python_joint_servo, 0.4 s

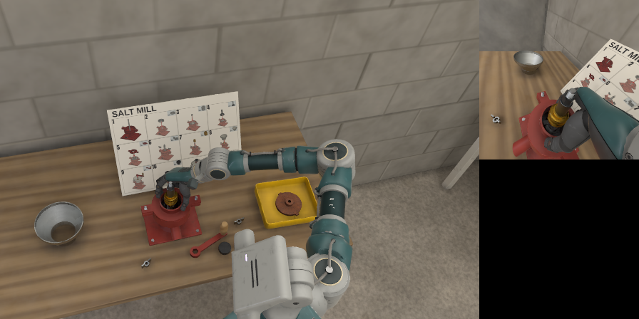R joints 89 54 -108 100 85 -30 33, 570 -109 892, -12 33 -94, 93 36 0, 70, tips 15 4 124, 23 89 125, 7 89 125, -10 43 56, -22 41 51. Torso joints 679. Base. Camera -87 302 2153, 42 -43 -80, -61 -78 10
arm.servo_j([1.556, 0.939, -1.878, 1.742, 1.487, -0.528, 0.580])
arm.gripper.move(0.070)
arm.move_thumb(0.015, 0.004, 0.124)
arm.move_index(0.023, 0.089, 0.125)
arm.move_middle(0.007, 0.089, 0.125)
arm.move_ring(-0.010, 0.043, 0.056)
arm.move_little(-0.022, 0.041, 0.051)
torso.move(0.679)
base.move(0.000, 0.000, 0.000)

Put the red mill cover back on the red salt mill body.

arm.servo_j([1.556, 0.939, -1.879, 1.742, 1.488, -0.529, 0.579])
arm.gripper.move(0.091)
arm.move_thumb(0.015, -0.006, 0.123)
arm.move_index(0.023, 0.101, 0.125)
arm.move_middle(0.007, 0.101, 0.125)
arm.move_ring(-0.010, 0.041, 0.062)
arm.move_little(-0.021, 0.039, 0.056)
